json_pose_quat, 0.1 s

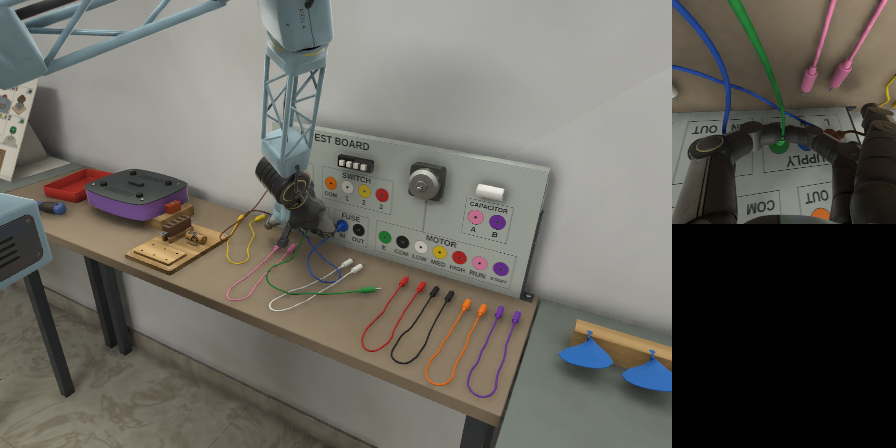R 806 -183 51, 67 6 -74, 6 99 14, 0, tips 0 -14 158, 30 106 171, 0 9 158, -30 104 173. Camera -171 -590 601, 84 29 -45, 34 -94 2
{"arm": {"position": [0.806, -0.183, 0.051], "rotation": [0.354, 0.055, 0.932, 0.055], "gripper": 0.000, "thumb": [0.000, -0.014, 0.158], "index": [0.030, 0.106, 0.171], "middle": [0.000, 0.009, 0.158], "ring": [-0.030, 0.104, 0.173]}}

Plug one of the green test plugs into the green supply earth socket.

{"arm": {"position": [0.815, -0.184, 0.052], "rotation": [0.356, 0.054, 0.931, 0.055], "thumb": [0.000, -0.003, 0.151], "index": [0.030, 0.100, 0.174], "middle": [0.000, -0.006, 0.150], "ring": [-0.030, 0.109, 0.170]}}
